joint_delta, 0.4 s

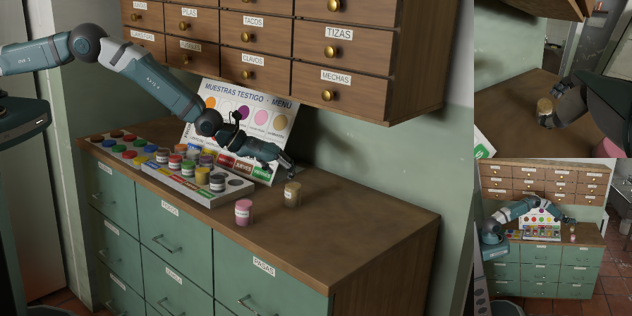R joints -10 67 62 -6 40, 852 178 949, 34 46 -82, 92 -36 18, 53, tips 15 13 124, 21 81 125, 4 81 125. Torso joints 707. Base. Camera 1117 -1047 1500, -28 88 -38, 95 30 0

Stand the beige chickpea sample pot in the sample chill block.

R504564393545662499t500500500i500500500m500500500 B500500500
